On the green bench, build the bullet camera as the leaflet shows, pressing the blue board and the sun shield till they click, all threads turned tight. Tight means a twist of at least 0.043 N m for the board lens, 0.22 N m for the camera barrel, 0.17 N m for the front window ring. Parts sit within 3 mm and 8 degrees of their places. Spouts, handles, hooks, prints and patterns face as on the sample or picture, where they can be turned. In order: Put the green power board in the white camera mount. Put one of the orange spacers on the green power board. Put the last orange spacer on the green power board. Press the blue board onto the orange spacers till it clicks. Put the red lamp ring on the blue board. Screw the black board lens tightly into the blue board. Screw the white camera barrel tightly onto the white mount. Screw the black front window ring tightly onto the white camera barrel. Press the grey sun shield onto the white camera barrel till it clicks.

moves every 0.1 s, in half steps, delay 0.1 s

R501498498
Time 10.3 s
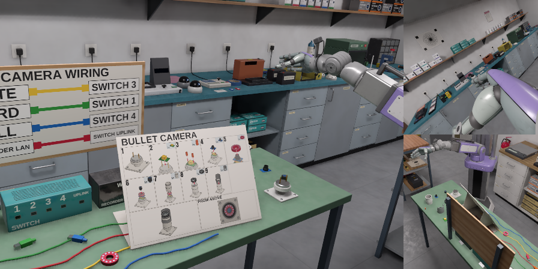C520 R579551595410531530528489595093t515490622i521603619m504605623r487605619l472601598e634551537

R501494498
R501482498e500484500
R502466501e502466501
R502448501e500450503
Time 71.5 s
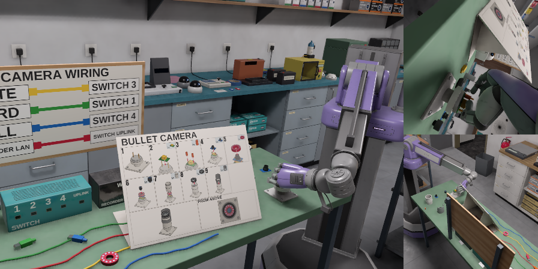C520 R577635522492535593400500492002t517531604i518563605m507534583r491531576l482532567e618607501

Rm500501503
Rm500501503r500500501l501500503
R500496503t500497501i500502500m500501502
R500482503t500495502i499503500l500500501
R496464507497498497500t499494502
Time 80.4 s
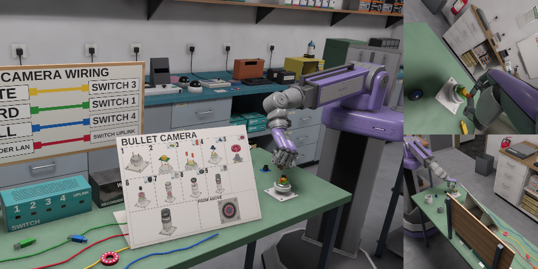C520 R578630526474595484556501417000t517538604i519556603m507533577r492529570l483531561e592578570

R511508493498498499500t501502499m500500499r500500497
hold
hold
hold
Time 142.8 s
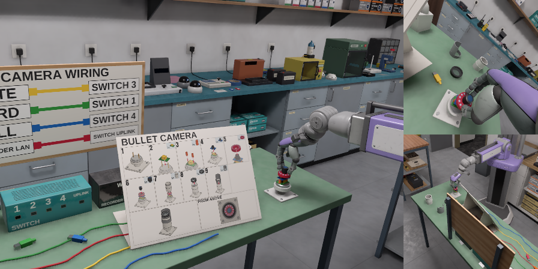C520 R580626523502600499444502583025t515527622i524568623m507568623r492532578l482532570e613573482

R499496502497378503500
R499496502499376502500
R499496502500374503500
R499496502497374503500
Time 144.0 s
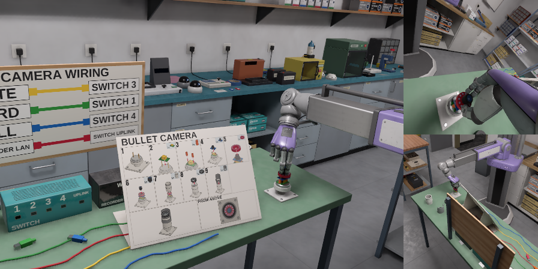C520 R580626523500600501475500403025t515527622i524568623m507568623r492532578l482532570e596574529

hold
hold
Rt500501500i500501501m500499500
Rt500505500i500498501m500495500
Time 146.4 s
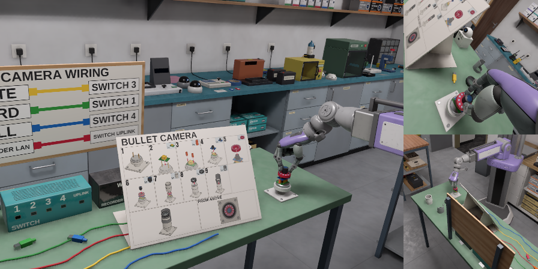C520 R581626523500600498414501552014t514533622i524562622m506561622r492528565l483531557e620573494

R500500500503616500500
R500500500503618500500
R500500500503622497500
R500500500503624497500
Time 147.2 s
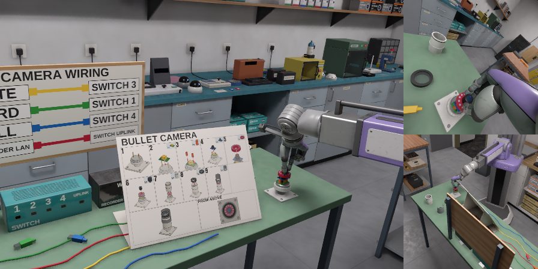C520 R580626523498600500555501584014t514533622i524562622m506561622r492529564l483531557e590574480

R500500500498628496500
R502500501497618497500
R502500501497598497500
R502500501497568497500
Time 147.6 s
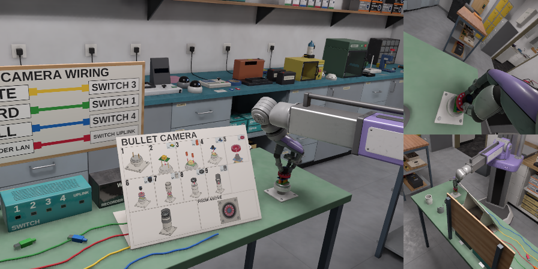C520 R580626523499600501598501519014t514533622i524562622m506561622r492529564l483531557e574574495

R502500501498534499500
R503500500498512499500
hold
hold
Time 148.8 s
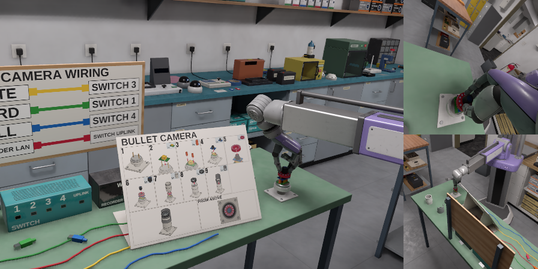C520 R580626523500600500600500504018t513530622i524563623m506563623r493529565l483531557e570574501

R503498500500422500500t500497500m500505500r500500499
R503498500500396500500t501498500r499500503l500501504
R504498498502380501500m500501500r499499506l500500508
R503498500502376501500t501500500r499501509l500500505
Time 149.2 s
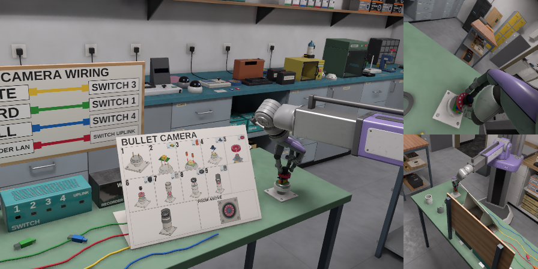C520 R580626523500600499584500555025t514527622i524567623m506568623r492529567l483531559e576574491

R503498500502374501500t501500500l500501507
R503496500502374501500r500502505
R503496500500374503500i499501500l500501506
R503496500500376503500r500501502
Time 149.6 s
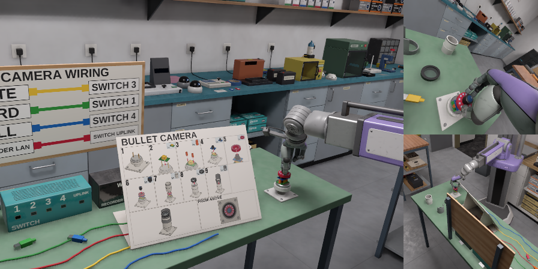C520 R580626523501600499516501599025t515527622i524567623m506568623r492530576l482532567e594574478

R502498501502378504500r500501501
R502496501502380504500
R502496504502382504500
R502496504500380503500
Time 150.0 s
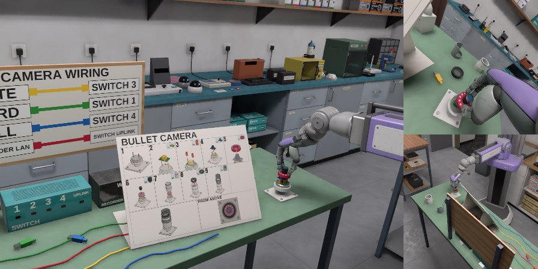C520 R580626523501600499441501580026t515527622i523568623m506568623r492531578l482532570e613573481

R500498503500378503500
R499496502497376503500
R499496502497376503500
R499496502497374503500
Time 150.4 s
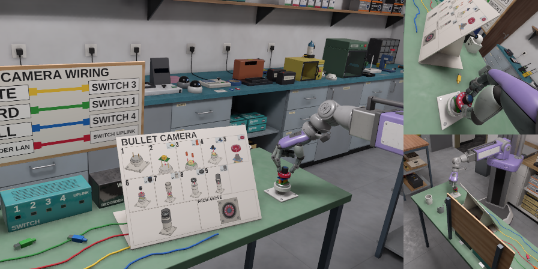C520 R581626523501600501403501524026t515527622i523568623m506568623r492531578l482532570e620574498

R499496502497374503500
R500496500497374500500
R500496500497374500500
R498498499498376499500
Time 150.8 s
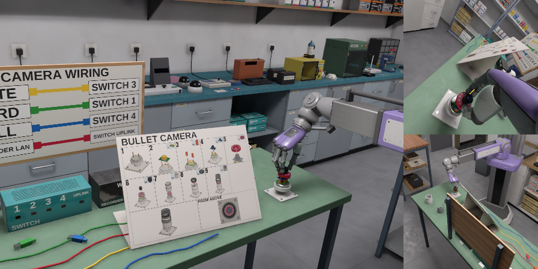C520 R580626523500600501423501436026t515527622i523568623m506568623r492531578l482532570e613574519

R498498499497394497500
R500496500497416497500
R501496498497450497500
R501496498498478499500
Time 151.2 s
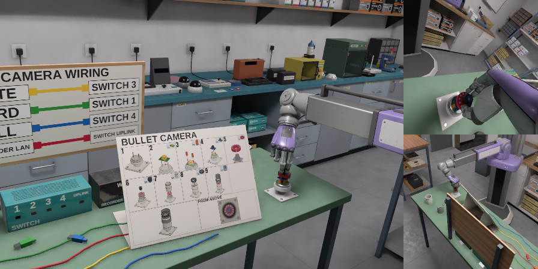C520 R580626523500600501478500403026t515527622i523568623m506568623r492531578l482532570e597574529

R501498498
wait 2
Rt500503500i500499500m500498500
Rt500505500i500497500m500496500
Rt500505500m500496500
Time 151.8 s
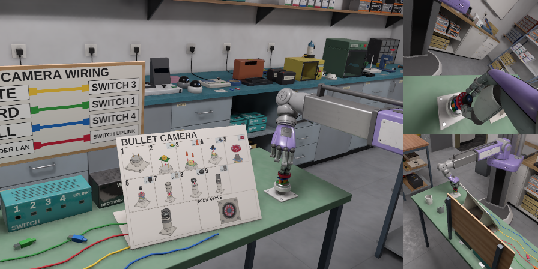C520 R580626523500600500482500402025t515528622i523568623m506568623r492531578l482532570e594574530

Rt500505500i500497500m500496500
Rt500499500i500497500m500496500
Rt500499500i500497500m500496500
Ri500496500m500501500
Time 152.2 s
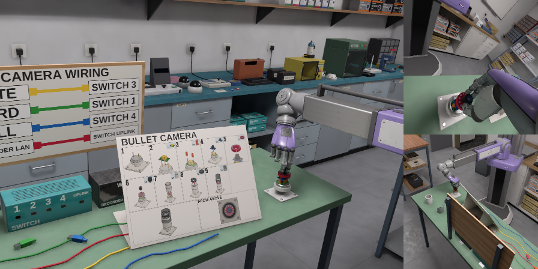C520 R580626523500600500482500402017t515531622i523564623m506563623r492531578l482532570e594574530

Rt500502499i500501500m500499499
Rt501507498i500499500m500497499r500500499
Rr500499496l501499497
R501498498500508500500t501507498i500497499m500496499l501499496
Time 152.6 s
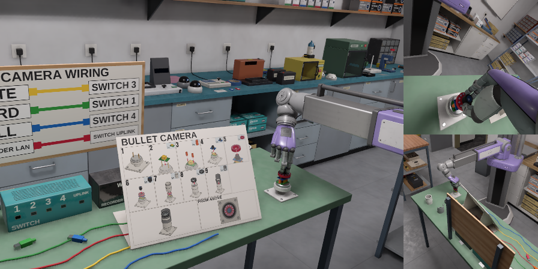C520 R580626523500600500482500402016t515532622i524564623m506562623r492531578l482532570e594574530

R501498498500526500500t501507498i499496499r500499496
R503498500500554500500t501508498m500495498r500499496l501499496
R503498500502588501500r500499496l501500496
R503498500502612501500t500509497i500496499r500499496l501500496
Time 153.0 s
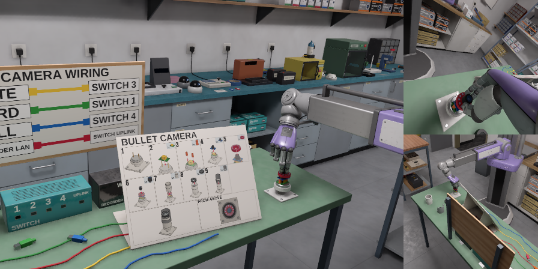C520 R580626523501600500460500408015t515532622i523563623m507562623r492530573l483531564e598574529

R503500500502622501500t500510497i500495499m499495498r500499496l501500496
R503500500499628502500t501511497i499494499m499494498r500499496l501500497
R501498498500628503500r500499496l500500497
R501500498502628501500r500499496
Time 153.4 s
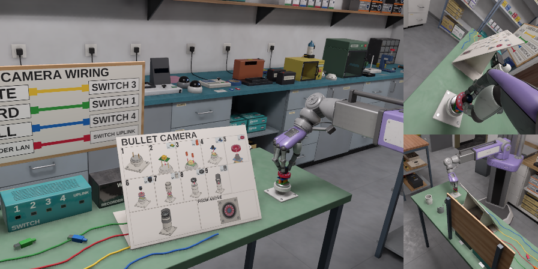C520 R580626523501600499406500466014t515532622i524563623m506561623r492529568l484531559e614574517

R501500498503626500500t501511496r500500496l500500498
R503500500503624500500
R503500500503624500500
R501500498503620500500
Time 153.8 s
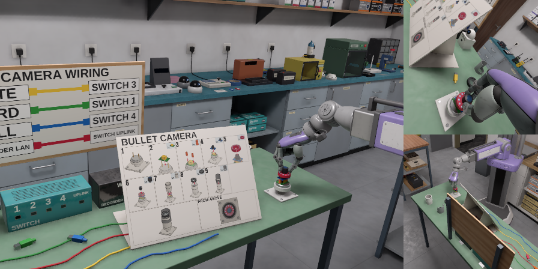C520 R580626523501600499411501546014t515532622i523562623m506561623r492528565l483531557e620573495

R501500498503620500500
R501500498503616500500
R501500498503620500500
R500500500503624497500
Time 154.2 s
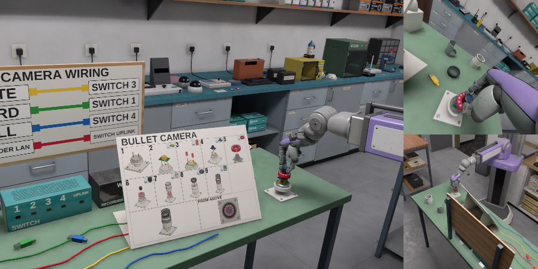C520 R581626523499600498469501595014t515533622i523562623m506561623r492528565l483531556e611573480

R500500500503628497500
R500500500503628497500
R500500500501628498500
R500500500500628497500
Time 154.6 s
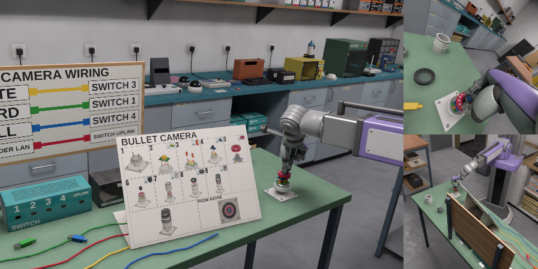C520 R581626523499600500550501587014t515532622i523562623m506560623r492528565l483531556e592574479

R500500500498626499500
R500500500497624497500
R502500501497604497500
R500500500497578497500
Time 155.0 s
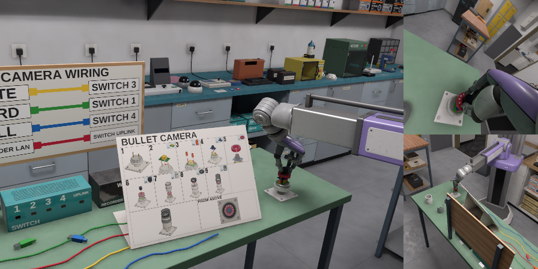C520 R580626523499600501597501524014t515532622i523562623m506560623r492528565l483531556e575574493

R502500501498546499500
hold
hold
R501500498
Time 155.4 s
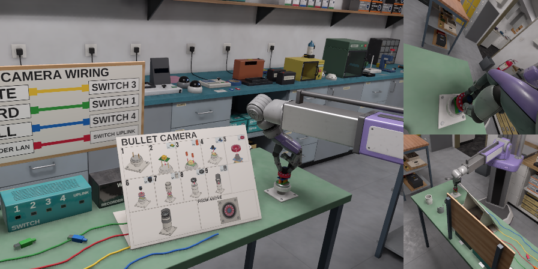C520 R580626523500600500600500496014t514532622i523562623m506560623r492528565l483531556e571574503

hold
Rt500506498i500498499m500498499
Rt499500500i500499500m500501500r500500501
R503500500500498500500t500499500i500501500r500500501
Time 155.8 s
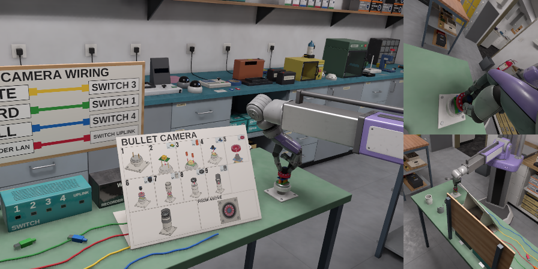C520 R580626523500600500600500496015t514532622i524562623m506561623r492528565l483531556e570574503

R503500500500496500500r500500499
R502500501500492500500t500499500i500501500m500501500r500500499
R500498500500490500500t500499500i500501500m500502500
R501498498500480500500t500495500i500505500m500506500r500500501l500500501
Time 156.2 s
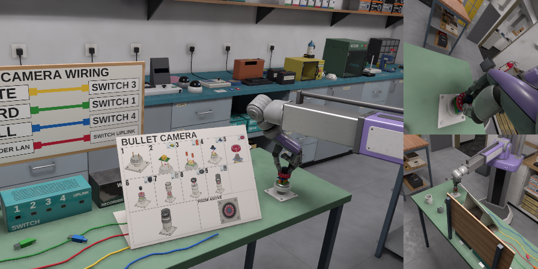C520 R580626523500600500600500500018t514530622i524564623m506562623r493528565l483531557e571574502

R503498500500464500500t500496500m500507500r499501506l499500505
R503500500500438500500t501498500i500503500m500504500l500499507
R503498500502408501500l500501509
R503498500502386501500m501500500r500501503l500501505
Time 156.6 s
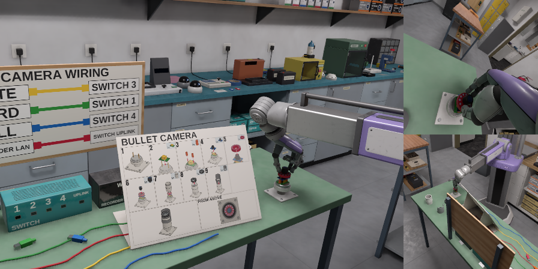C520 R580626523500600499596500529027t515526622i524568623m506568623r492529571l483530562e572574496

R503496500502376501500t500501500r500501503
R503498500502376501500r500501503l500501502
R503498500502374501500r500501503l500501502
R503498500502374501500r499501503l500501502
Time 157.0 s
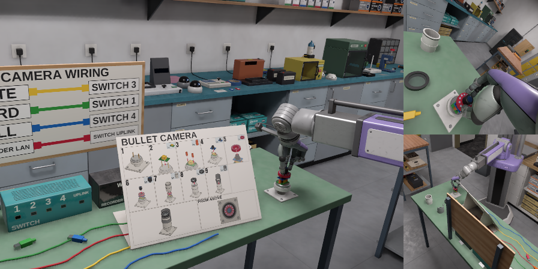C520 R580626523500600499546501589026t515527622i524568623m507568623r492530575l482531566e587574482

R503496500502374501500l500501504
R503496500500376503500r500500502
R502496501502380504500r500500501
R500496503502382504500
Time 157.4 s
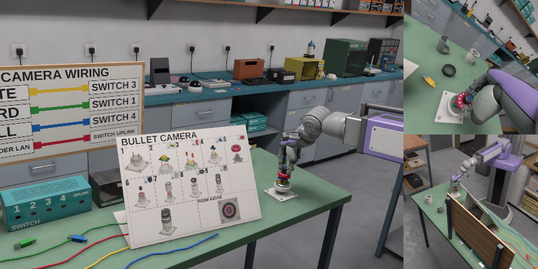C520 R581626523501600499466502594026t515527622i524568623m507568623r491531578l482532570e607573479

R502496504502382504500
R500496503500380503500
R500498503497376503500
R499498502497376503500
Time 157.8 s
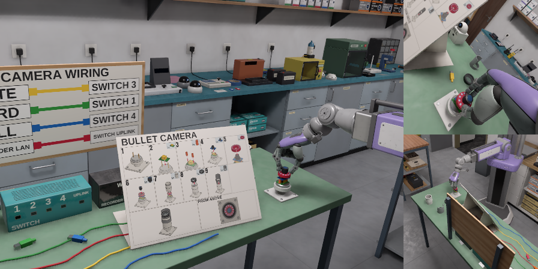C520 R581626523502600501409501543026t515527622i524568623m507568623r491531579l482532570e619574491

R499496502497376503500
R500496500499376502500
R500496500499374502500
R500496500497374500500
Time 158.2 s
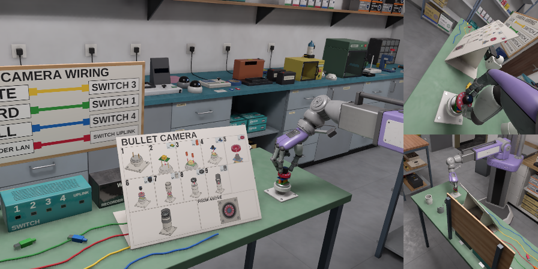C520 R580626523501600502407501463026t515527622i524568623m507568623r491531579l482532570e617574512

R500496500496374499500
R498496499496384499500
R500496500496406499500
R500496500498434499500
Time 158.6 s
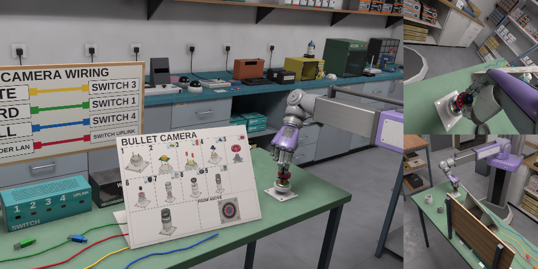C520 R580626523499600501461501408026t515527622i524568623m507568623r491531579l482532570e602574527

R500498500498464499500
hold
R501498498
hold
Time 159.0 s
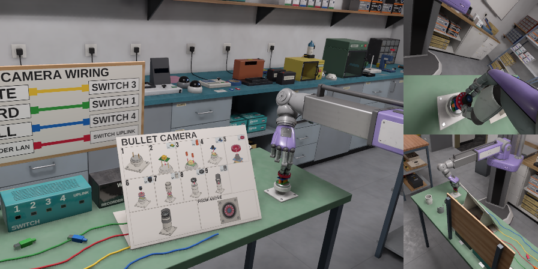C520 R580626523500600500483500402026t515527622i524568623m507568623r491531579l482532570e594574530

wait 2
Rt500503500i500496500m500498500
Rt500505500i500494499m500496500
Ri500493499m500496500
Rt500504500i500495499m500496500
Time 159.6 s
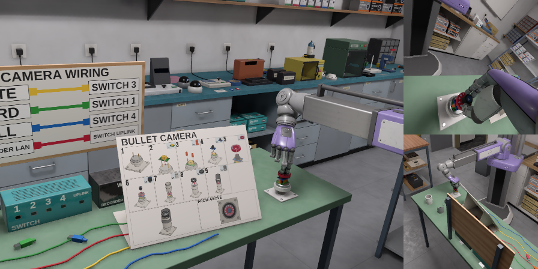C520 R580626523500600500482500402019t515530622i524564623m507565623r491531579l482532570e594574530

Rt500499500i500501500m500496500
Rm500496500
Rt500502499m499500500
Rt501507498i500498500m499498499r500500498
Rr500499496l501499497
Rl501499496
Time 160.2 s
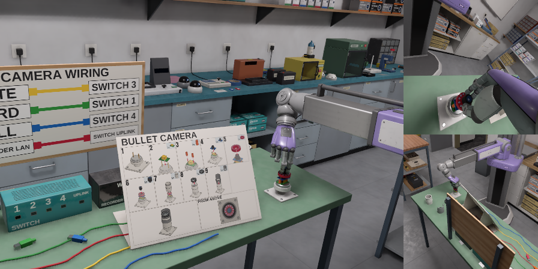C520 R580626523500600500482500402017t515531622i524564623m506562623r491531578l482532570e594574530

R501498498500508500500t500506499i499497500m500497499r500499496
R501498498500526500500t500508498r500499496l501499496
R503500500500554500500i499497499m500496498r500499496l501500496
R503500500502588501500t501509497i499496499m500495498r500499496l501500496
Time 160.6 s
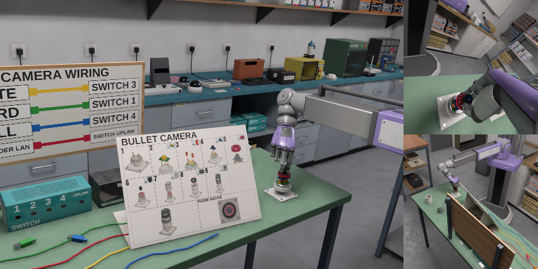C520 R580626523500600500476500403015t515532622i524563623m506562623r491530574l483531565e596574530

R503500500502612501500t501510497i499495499r500499496l501500496
R501500498502626501500t501511497i499494499r500499496l501500496
R501500498500628500500t501512496i499493498m500494498r500499496
R501500498502626501500r500500496l500500498
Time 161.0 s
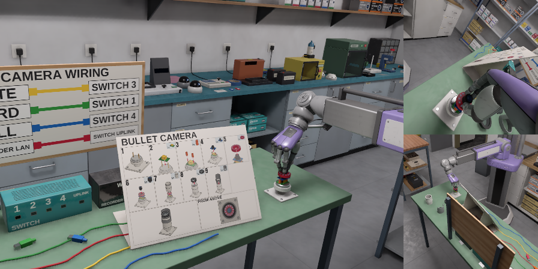C520 R580626523501600500421501438014t515533622i523563623m506562622r492529569l483531560e611574521

R503500500502626501500r500500496
R503500500502628501500i499494499
R501500498502628501500
R501500498503622500500r500500497l501500500
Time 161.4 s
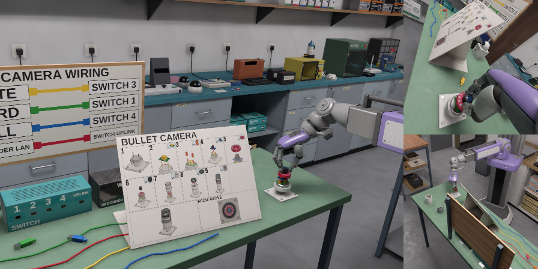C520 R581626523501600499402501518014t515533622i523563623m506561622r492528566l483531557e620574501

R500500500503616500500
R500500500503594500500
R500500500504568501500
R502500501503536500500
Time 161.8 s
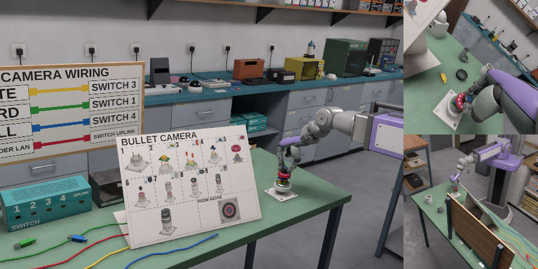C520 R581626523500600499440501580014t515533622i523562623m506561622r492528565l483531556e615573484

hold
R502500501501504498500
hold
hold
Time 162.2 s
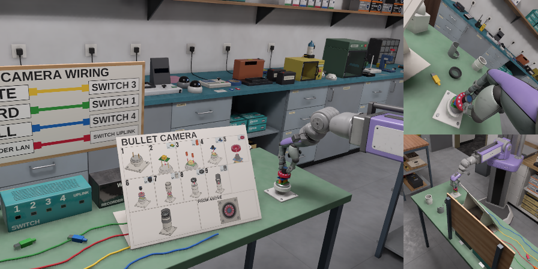C520 R581626523499600500454500589014t515532622i523562623m506561622r492528565l483531556e612574481

R502500501500518500500
R500500500498542499500t501514495
R500502500498576499500i499494498
R500500500500598500500
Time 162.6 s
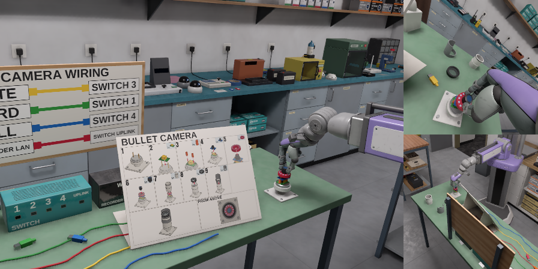C520 R581626523500600500461500592014t515532622i523562623m506561622r492528565l483531556e610574479

R500500500502596501500i499493498
R502500501501576498500
R502500501500544497500
hold
